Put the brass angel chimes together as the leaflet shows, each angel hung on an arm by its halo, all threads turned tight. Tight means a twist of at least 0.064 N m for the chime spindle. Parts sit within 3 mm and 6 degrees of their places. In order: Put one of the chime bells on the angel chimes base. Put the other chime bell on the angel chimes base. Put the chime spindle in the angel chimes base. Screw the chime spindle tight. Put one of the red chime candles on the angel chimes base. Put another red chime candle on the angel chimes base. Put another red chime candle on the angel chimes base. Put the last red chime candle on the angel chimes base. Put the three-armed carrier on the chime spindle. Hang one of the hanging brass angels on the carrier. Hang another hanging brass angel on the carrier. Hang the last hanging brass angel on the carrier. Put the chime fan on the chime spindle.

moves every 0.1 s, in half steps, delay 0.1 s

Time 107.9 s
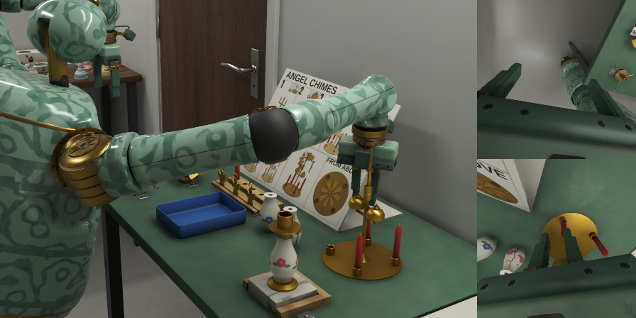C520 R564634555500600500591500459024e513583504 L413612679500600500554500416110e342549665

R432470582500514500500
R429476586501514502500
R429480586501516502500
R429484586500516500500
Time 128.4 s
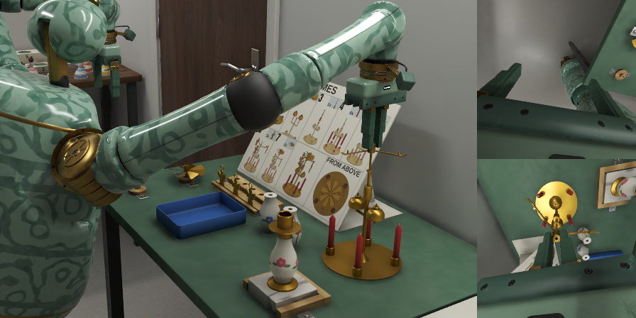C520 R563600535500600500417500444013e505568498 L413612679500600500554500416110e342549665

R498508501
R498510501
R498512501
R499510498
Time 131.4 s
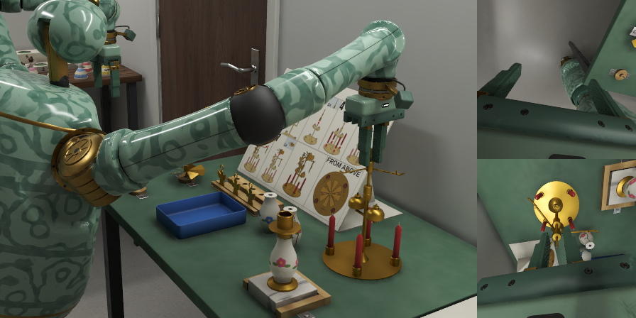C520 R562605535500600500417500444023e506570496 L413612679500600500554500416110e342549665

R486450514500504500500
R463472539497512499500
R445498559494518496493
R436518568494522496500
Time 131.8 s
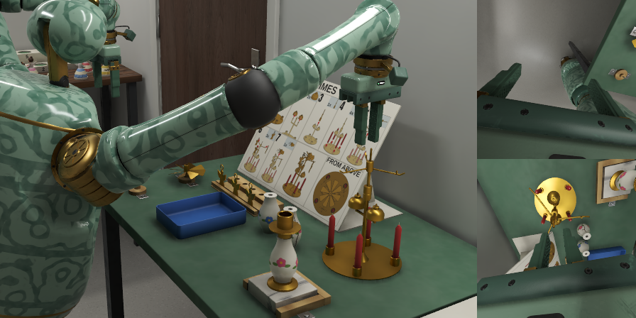C520 R558597541501600498414500449023e505566498 L413612679500600500554500416110e342549665

R434532569495522498500
R436540568495522498500
R435544571495522498500
R435544571496520500500
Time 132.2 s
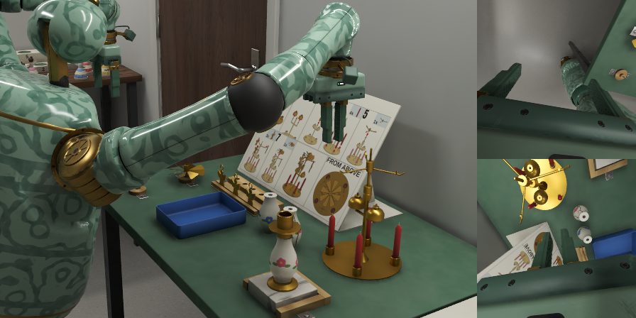C520 R546603554503600494407501462016e506568500 L413612679500600500554500416110e342549665

R434546569496520500500
R436546568496522500500
R436548568496522500500
R436550568494522500500
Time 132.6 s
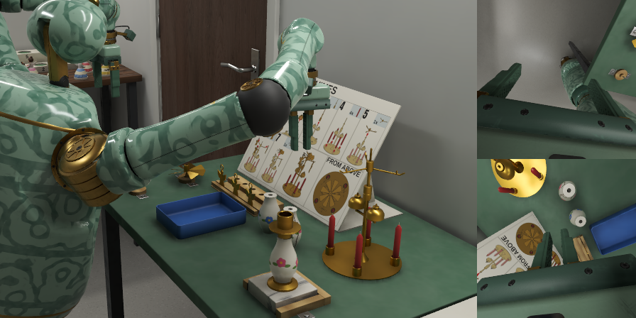C520 R530614571503599488402501480016e510574511 L413612679500600500554500416110e342549665

R437552566494522500500
R435552567496522501500
R438552563496520501500
R445550559496518500500
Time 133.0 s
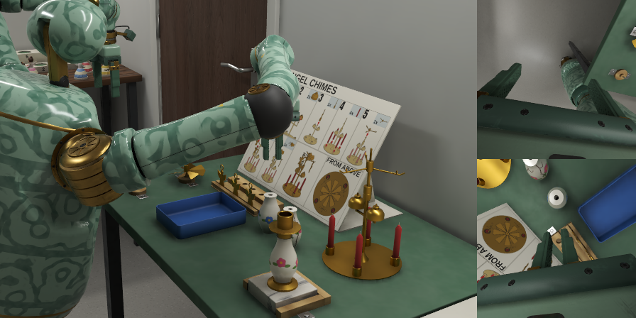C520 R517625586501599483400500496016e512580526 L413612679500600500554500416110e342549665

R454544549496516500500
R463538539496514501500
R474530527499510503500
R484522514500506500500
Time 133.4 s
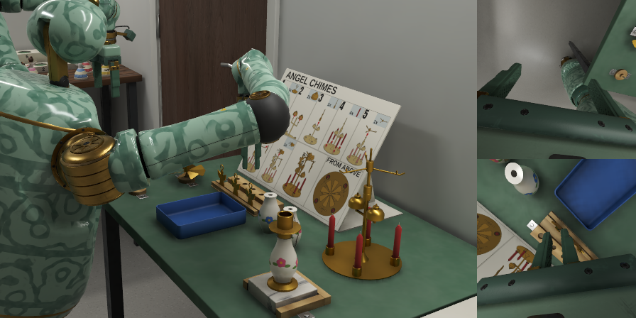C520 R508635596499598479400500507016e512586536 L413612679500600500554500416110e342549665

R491512505500504500500
hold
hold
hold
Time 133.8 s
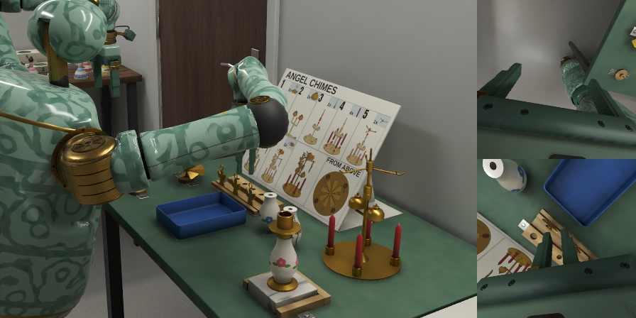C520 R506637597498598479400500510016e512588537 L413612679500600500554500416110e342549665

R500500500500494500500
R500502500500488500500
R502502499500484500500
R502502499500478500500
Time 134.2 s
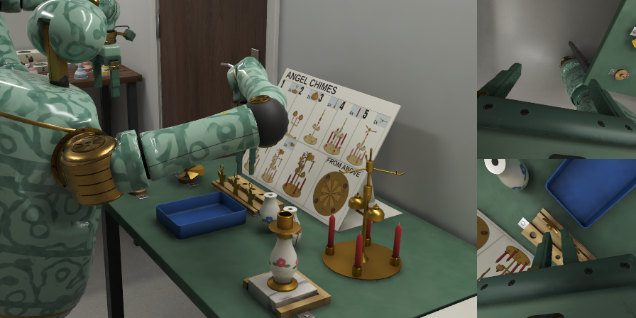C520 R506638598499598479400500502016e512587537 L413612679500600500554500416110e342549665

R502504499500472500500
R500506500500468500500
R502508499500466500500
R502508499500466500500
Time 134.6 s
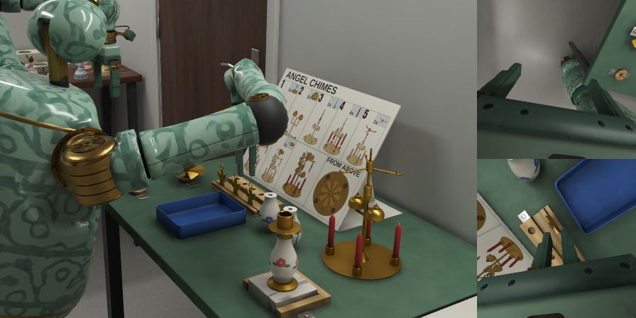C520 R507639598504598479402500482016e511586537 L413612679500600500554500416110e342549665

R502510499500466500500
R502512499502466499500
R500522500502470499500
R500532500500478500500
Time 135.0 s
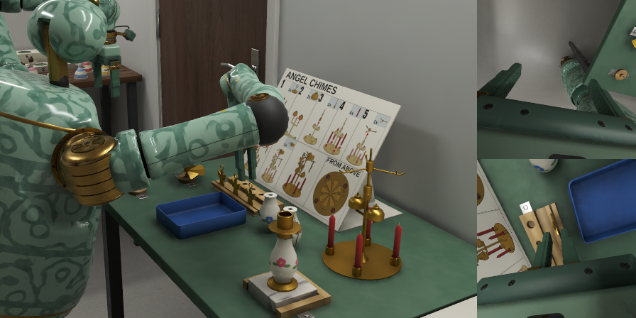C520 R507643598509598482410500456016e512587537 L413612679500600500554500416110e342549665

R500540500500488500500
R500540500500496500500
R499528498
R497514499
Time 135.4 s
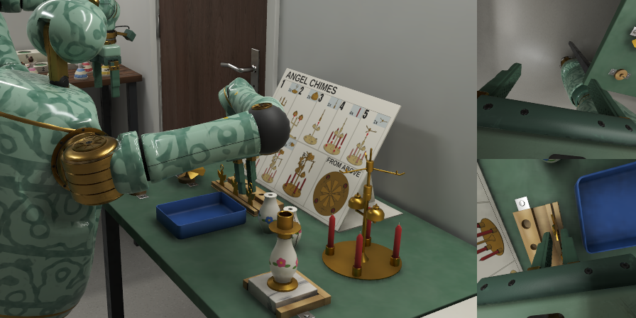C520 R508650598510598482413500451016e513591537 L413612679500600500554500416110e342549665

R497506499
hold
hold
R500498500500500500484
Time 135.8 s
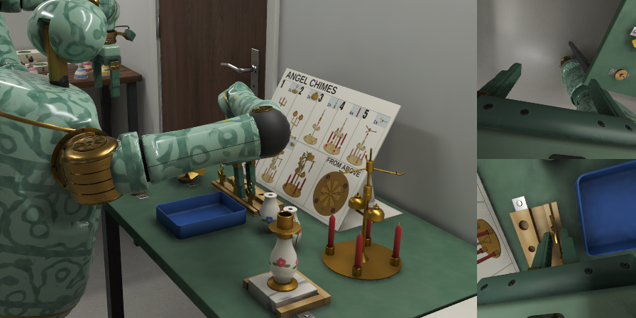C520 R507651598510598482413500451016e513592537 L413612679500600500554500416110e342549665

hold
hold
hold
hold
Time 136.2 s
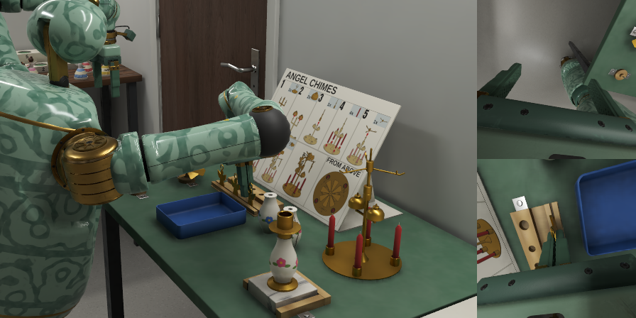C520 R507651598510598482413500451002e513592537 L413612679500600500554500416110e342549665

hold
R499484498
R499466498500498500500
R504452499500490500500
R509444497500480500500
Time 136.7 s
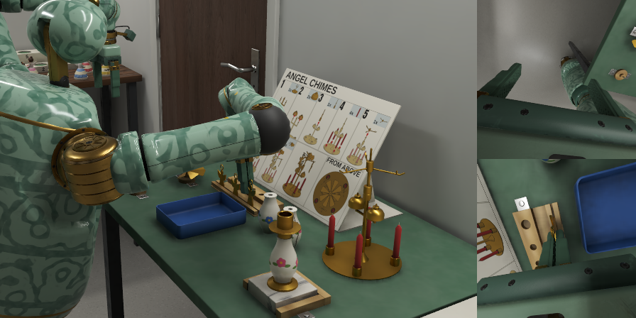C520 R507648598510598482413500450002e513590537 L413612679500600500554500416110e342549665

R522436490500472500500
R532430484500466500500
R543428478499464498500
R548432474499464498500
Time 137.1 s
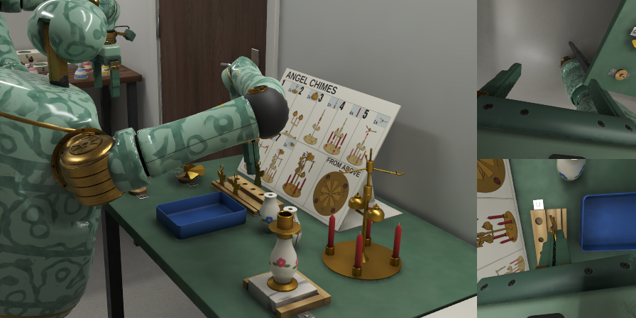C520 R513633595514598485427500431002e511578531 L413612679500600500554500416110e342549665

R553438470500464500500
R556440467500462500500
R556446462499462498500
R557448458499462498500
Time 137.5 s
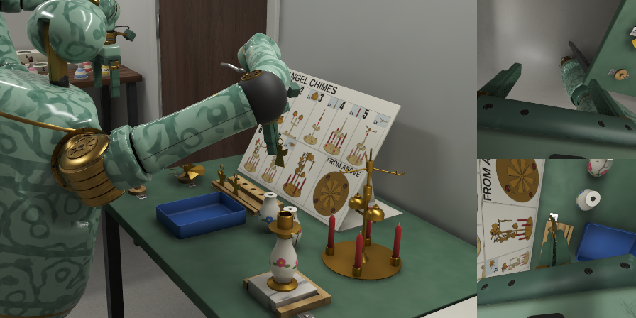C520 R523621589517598489446500416002e509572524 L413612679500600500554500416110e342549665

R558452455500464500500
R558454455500464500500
R559458451499462498500
R558460449499462498500
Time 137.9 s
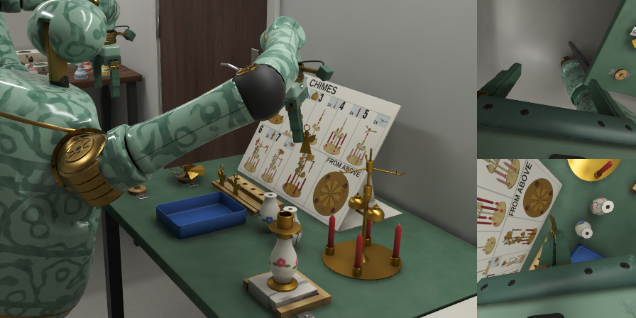C520 R537610579520598495475500403002e507567512 L413612679500600500554500416110e342549665

R557462447500462500500
R555464446500464500500
R553468442499464498500
R553470440499462498500
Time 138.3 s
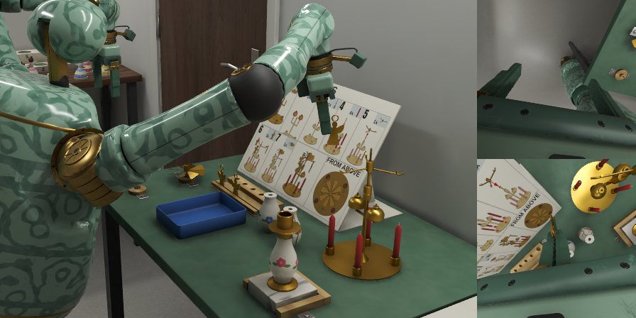C520 R550602567520598501503501400002e506566504 L413612679500600500554500416110e342549665

R551474436499462498500
R550476435499464498500
R548478433500464500500
R545482432498464501500
